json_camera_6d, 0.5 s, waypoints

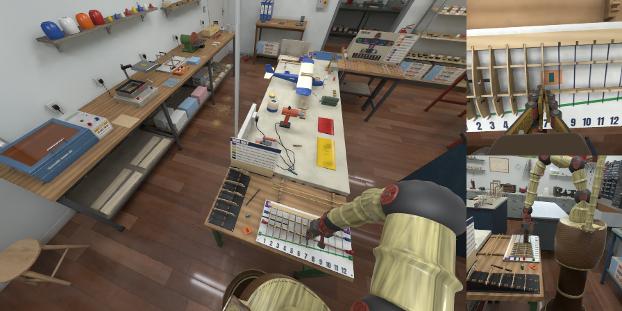R 426 449 900, 0 62 78, 94 27 -21, 2. Base. Camera 1041, 0 -62 -78
{"arm": {"position": [0.426, 0.449, 0.900], "rotation": [0.339, -0.734, 0.588, 0.941, 0.266, -0.210], "gripper": 0.002}, "base": [0.000, 0.000, 0.000]}

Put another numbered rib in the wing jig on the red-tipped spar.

{"arm": {"position": [0.426, 0.449, 0.901], "rotation": [0.339, -0.734, 0.588, 0.941, 0.267, -0.209], "gripper": 0.017}, "base": [0.000, 0.000, 0.000]}
